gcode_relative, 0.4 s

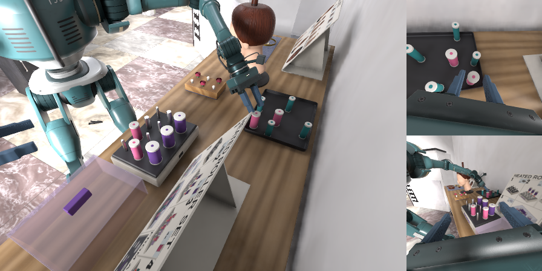R 424 -114 216, -6 99 -9, 97 8 21, 110. L 522 495 92, 66 10 -74, 15 -99 0, 41. Base. Camera 897 31 550, -57 38 -73, 55 83 0

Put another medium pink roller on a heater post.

T2 G91 G1 X8.0 Y1.4 Z-30.9 A0.0 B0.0 C0.0 S34.2
